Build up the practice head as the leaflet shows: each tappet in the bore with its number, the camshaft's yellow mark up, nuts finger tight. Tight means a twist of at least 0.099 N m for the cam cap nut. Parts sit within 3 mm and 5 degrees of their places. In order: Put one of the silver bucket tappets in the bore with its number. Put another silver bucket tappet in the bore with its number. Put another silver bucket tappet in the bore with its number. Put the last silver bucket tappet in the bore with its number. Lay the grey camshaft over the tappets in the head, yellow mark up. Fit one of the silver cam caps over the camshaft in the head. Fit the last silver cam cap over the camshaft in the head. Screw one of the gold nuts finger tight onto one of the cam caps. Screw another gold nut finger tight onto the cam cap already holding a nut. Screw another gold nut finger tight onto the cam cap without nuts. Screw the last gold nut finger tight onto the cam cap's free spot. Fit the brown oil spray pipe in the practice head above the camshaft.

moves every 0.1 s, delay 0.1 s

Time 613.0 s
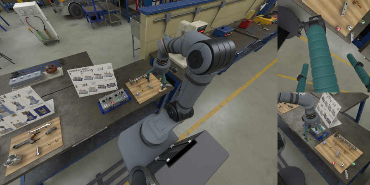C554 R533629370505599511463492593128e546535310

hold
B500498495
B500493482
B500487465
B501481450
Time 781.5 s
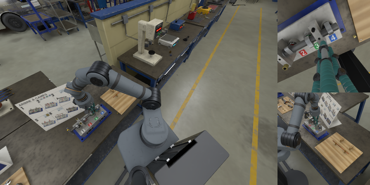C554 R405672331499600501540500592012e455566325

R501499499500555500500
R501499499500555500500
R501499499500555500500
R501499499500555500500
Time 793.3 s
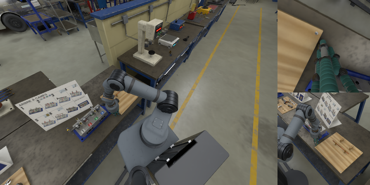C554 R442707339500600500551500414018e470583331

R501479506496501502500
R501487508492501505500
R501493508488502508500
R500496507486502510500
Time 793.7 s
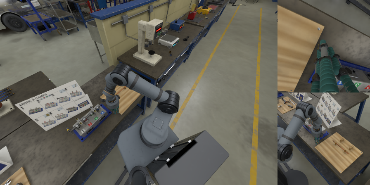C554 R443699341495600493550496413018e475576334

R499498507485502512500
R499499509485503512500
R499499510484503512500
R499500511484503512500
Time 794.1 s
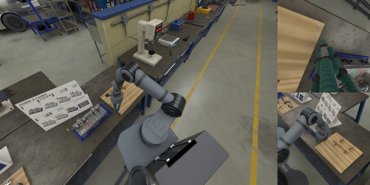C554 R443698345479594473548486413018e486581344

R499500512484503512500
R500499512484502512500
R500499512484502512500
R500499511484503511500
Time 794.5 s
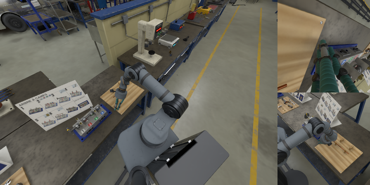C554 R443698350463580453549474417018e494591356

R501499511484503511500
R501499511485502510500
R500500511485502510500
R500500509484502510500
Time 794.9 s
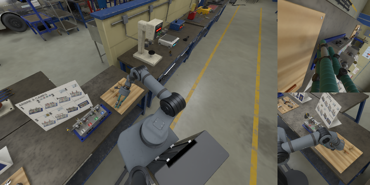C554 R443697354451561438551463423018e500605369

R500500507484502510500
R501502506486501509500e508545510
R501509506491501506500e504539507
R501515506497501502500e501526503
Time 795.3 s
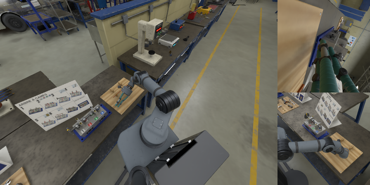C554 R444698358443539428556454431018e503623376

R500514504
R500509502
hold
hold
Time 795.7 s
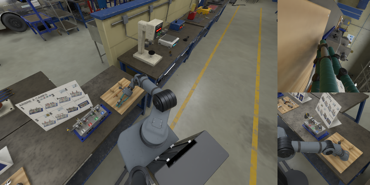C554 R444704359442537428556454431018e503632377

hold
R499499499500500500511
R499498499
hold
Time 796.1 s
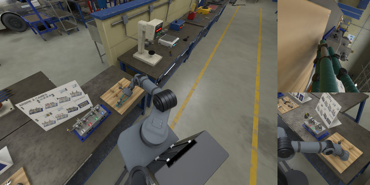C554 R444703359442537428556454431019e503632377

hold
hold
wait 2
R506493508
R512487515502499501500
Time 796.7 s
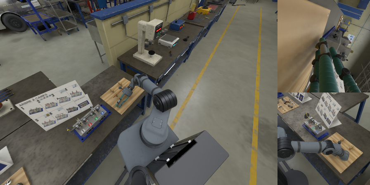C554 R444703359442537428556454431029e503632377

R511486514511494506500
R506487507521489512500
R501492501528485515500e503471488
R500496499529482516500
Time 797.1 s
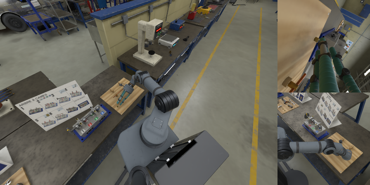C555 R447698364444542429562465430029e506623378

R500498499529480516500
R499499500528479515500
R499499499528478514500
R499498498527477513500
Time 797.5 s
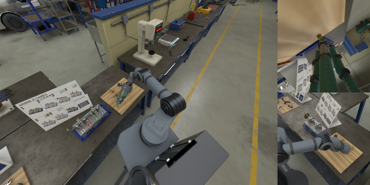C554 R447696364451561438585516449029e506613371

R499497497526475511500e496483479
R498498497525474510500
R497498498524473510500
R498498497523471509500
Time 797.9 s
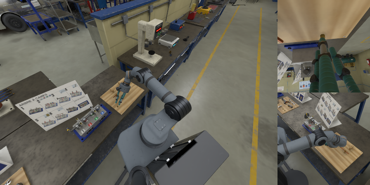C554 R447695363459575448590542489029e504605362

R498497497523470507500
R498497497522469506500
R498497496521468505500
R497497497520468503500
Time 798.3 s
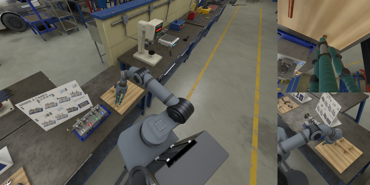C554 R446694362470588463574546550029e501597353

R498498497518467502500e489491481
R498498497517466501500
R498497497516466499500
R498497497516466498500
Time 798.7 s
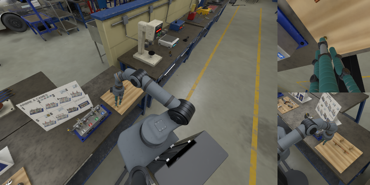C554 R445695361482596477536528589029e496594345

R498498499515465497500
R499499498513466495500
R498500498511470494500e485499487
R498502497508476495500
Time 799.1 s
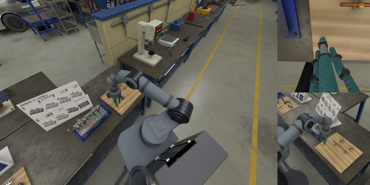C554 R444694360492599491492508599029e490589338

R499504497504486497500
R500505499
hold
hold
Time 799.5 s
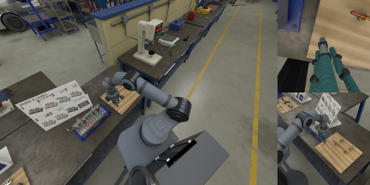C554 R443694359500600500463500593029e487588335

hold
hold
R499509500501500500500
R499518499501499500500
